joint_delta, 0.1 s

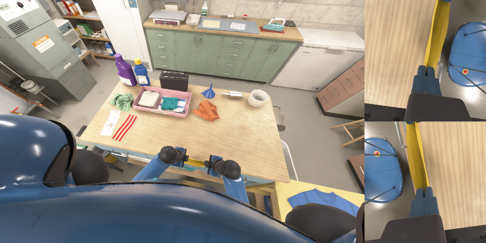R joints -22 -30 138 10 -87 -68, 287 -89 129, 26 29 -92, 96 -1 26, 2. L joints -35 -25 135 6 -87 -57, 293 38 127, 26 -30 -92, -96 1 -27, 2. Torso joints 839. Base. Camera 97 15 851, 52 11 -85, 21 -98 0

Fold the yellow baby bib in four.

R483472498502519515498 L472475501497513528498 B500500500
